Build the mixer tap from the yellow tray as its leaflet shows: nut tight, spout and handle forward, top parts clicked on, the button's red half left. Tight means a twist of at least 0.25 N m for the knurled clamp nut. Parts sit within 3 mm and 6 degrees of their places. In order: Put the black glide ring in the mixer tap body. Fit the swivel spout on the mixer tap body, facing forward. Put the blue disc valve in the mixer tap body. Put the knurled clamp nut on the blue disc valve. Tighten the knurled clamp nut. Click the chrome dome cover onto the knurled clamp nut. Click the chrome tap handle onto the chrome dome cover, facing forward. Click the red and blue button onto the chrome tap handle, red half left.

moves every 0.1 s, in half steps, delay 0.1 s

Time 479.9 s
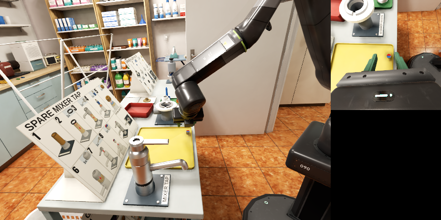C526 R516599409500579562600500499050e577480373

R510516510
R505508503500502500500
hold
hold
hold
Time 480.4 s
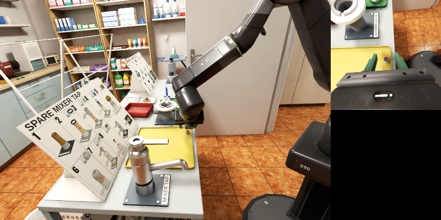C526 R517603411503578562600500495050e574483375

hold
hold
R502498499
hold
R502498499
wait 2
R502510499500500500480
R502522499
R502522499
R503516498
R504508499
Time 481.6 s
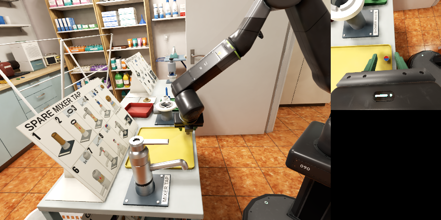C526 R517607411503578562600500495031e572485376

R503502500
hold
hold
R502498499500500500470
hold
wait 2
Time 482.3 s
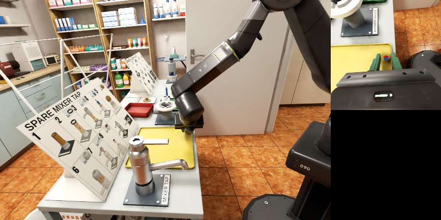C526 R517608411503579562600500495026e571486376

hold
hold
R500486500
R497466500501500502500
R480444503502492506500
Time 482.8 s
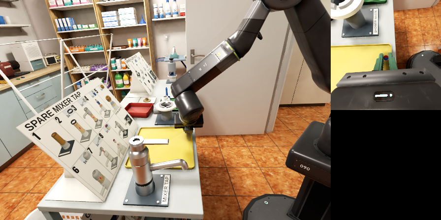C526 R517605411503578562600500495014e573484375

R452434507504482512500
R431434509508476517500
R421444507509470521500
R417454502510468522500
R418458497510468522500
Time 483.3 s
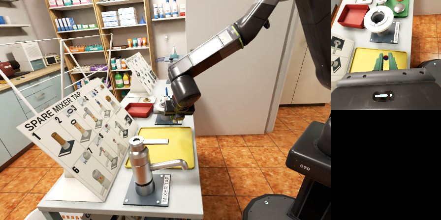C526 R499589413477573565597515518014e578479374

R418462491511468520500
R422462488509466518500
R422462486509466518500
R425462480509466518500
R429464475509466518500
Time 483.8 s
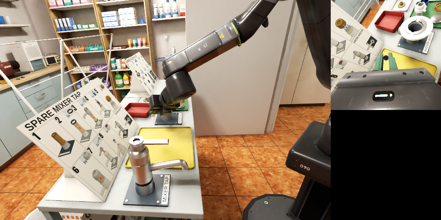C526 R479581410450562560586526544014e578479373

R432462470509464518500
R435460467510464515500
R437460463510464515500
R442460459510464515500
R447460456510464512500
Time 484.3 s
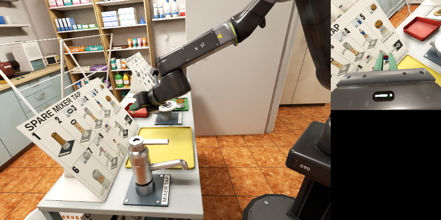C526 R461571401425549544563532571014e577480372

R451460452510464512500
R454462449510464512500
R460462447510464510500
R466464445510464510500
R469464445510464510500
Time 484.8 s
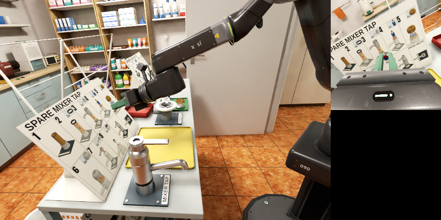C526 R448561388410537521533529590014e576481371

R474468442512464508500
R478470441512464508500
R484472438512462506500
R488476438511462504500
R493478439511464504500
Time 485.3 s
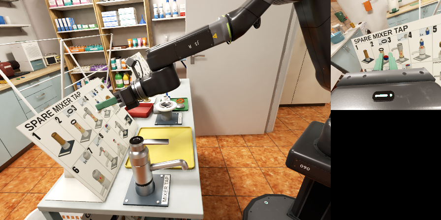C526 R441554372405530492498519598014e575482369

R497482441514464504500
R502484442514464504500
R508488443514464502500
R512488444513464500500
R516490446514464499500
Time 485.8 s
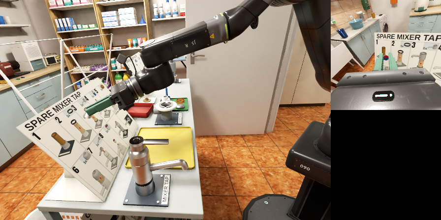C526 R441550355413531463463506593014e573483367

R520494448514464499500
R524498453514464499500
R526500456516464498500
R530502461517464496500
R534506463516464495500
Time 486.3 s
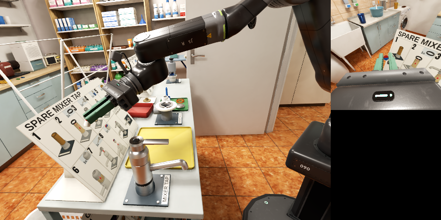C526 R446550344427539443437496578014e573483366

R536506468515466493500
R540508473517466492500
R541508478519466492500
R543510483518466491500
R545510489518468491500
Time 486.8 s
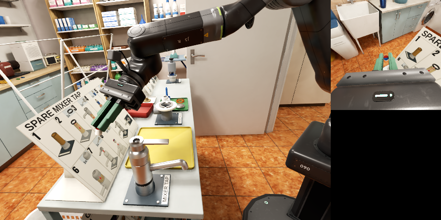C526 R456553336450553431416490553014e572484365

R548512493520468489500
R549510497520468487500
R549512504520470487500
R550510511520472487500
R550510514520474487500
